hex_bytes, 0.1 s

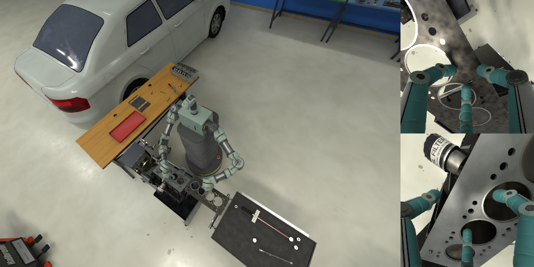R -479 1687 451, -12 98 -16, 56 20 80, 92, tips 0 -55 146, 46 26 147, -46 27 147. L -55 1561 315, 0 100 0, 56 0 83, 37, tips 0 26 146, 23 -15 146, -22 -15 146. Base. Camera 2515, -7 87 49, 100 9 0

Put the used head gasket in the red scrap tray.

7FE8027D28008008006078008107FD800800800800800800800800800800800800D75800800800800800800800800800800800800
